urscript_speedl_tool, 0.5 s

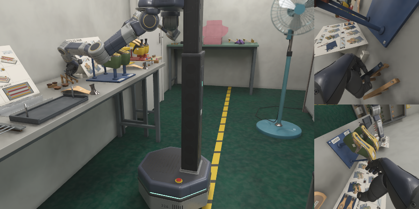R -237 80 1910, -48 86 16, -32 0 -95, 70, tips 15 4 124, 21 89 125, 4 89 125, -13 90 122, -27 90 109. L -586 307 1551, -46 87 15, -32 0 -95, 1, tips 17 -34 106, 18 -56 108, 7 -44 66, -10 -41 59, -21 -40 53. Base. Camera 1203, -1 32 95, 100 3 0

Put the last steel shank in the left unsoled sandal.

speedl(in_tool([0.000, 0.000, 0.000, 0.00, 0.00, 0.00]), a=5) # right
rq_move(68) # right
set_thumb([0.000, 0.000, 0.000]) # right
set_index([0.000, 0.000, 0.000]) # right
set_middle([0.000, 0.000, 0.000]) # right
set_ring([0.000, 0.000, 0.000]) # right
set_little([0.000, 0.000, 0.000]) # right
speedl(in_tool([-0.063, -0.008, -0.156, 0.00, 0.00, 0.00]), a=5) # left
rq_move(255) # left
set_thumb([0.000, 0.000, 0.000]) # left
set_index([0.000, 0.000, 0.000]) # left
set_middle([0.000, 0.000, 0.000]) # left
set_ring([0.000, 0.000, 0.000]) # left
set_little([-0.001, -0.002, -0.002]) # left
set_base([0.000, 0.000, 0.000])
